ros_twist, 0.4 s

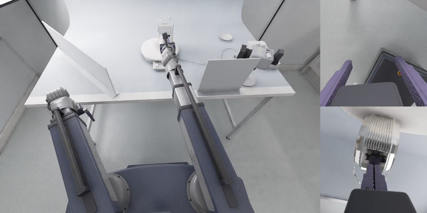R 837 -85 946, 99 -3 -13, 1 99 -13, 1. L 402 382 739, 0 0 -100, 52 -86 0, 80. Camera 31 -3 1426, 56 -3 -83, -5 -100 0

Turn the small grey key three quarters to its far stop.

right_twist: {linear: {x: -0.001, y: 0.000, z: 0.000}, angular: {x: 0.00, y: 0.01, z: 0.01}}
right_gripper: {position: 0.000}
left_twist: {linear: {x: 0.000, y: 0.000, z: 0.000}, angular: {x: 0.00, y: 0.00, z: 0.00}}
left_gripper: {position: 0.080}
